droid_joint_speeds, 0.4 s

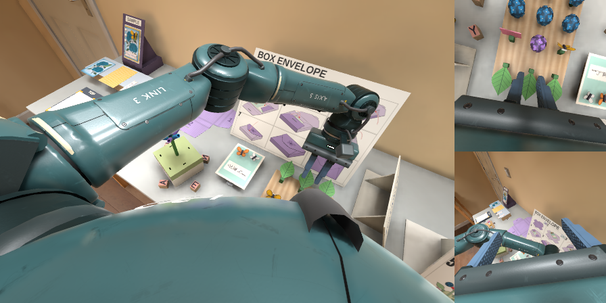R joints 70 40 -21 127 -102 85 23, 426 -107 520, 62 69 -39, 75 -66 3, 110. L joints 83 -12 -107 51 -67 88 -130, 412 -90 103, -39 6 -92, 17 98 -1, 24. Torso joints 464. Base. Head 22 54. Camera 97 27 562, 54 22 -81, 38 -93 0

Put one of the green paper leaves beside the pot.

[0.00, 0.00, 0.00, 0.00, 0.00, 0.00, 0.00, 0.00, -0.06, 0.03, -0.05, 0.07, -0.06, -0.07, 0.00, 0.81, 0.000, 0.000, 0.000, 0.000, 0.00, 0.00]
